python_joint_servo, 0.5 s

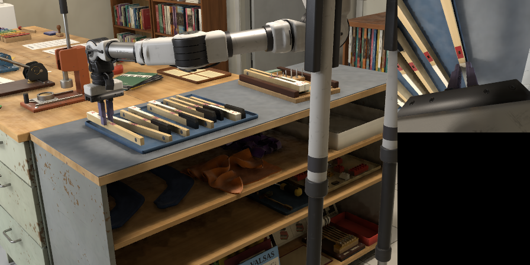R joints -70 87 93 62 92 86 8, 749 411 49, 0 1 -100, 1 100 1, 12. Torso joints 643. Camera -723 1136 573, 76 -56 -34, -61 -79 -5
arm.servo_j([-1.216, 1.513, 1.625, 1.077, 1.606, 1.495, 0.143])
arm.gripper.move(0.012)
torso.move(0.643)

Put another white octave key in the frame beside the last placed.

arm.servo_j([-1.273, 1.585, 1.555, 1.418, 1.566, 1.592, 0.072])
arm.gripper.move(0.000)
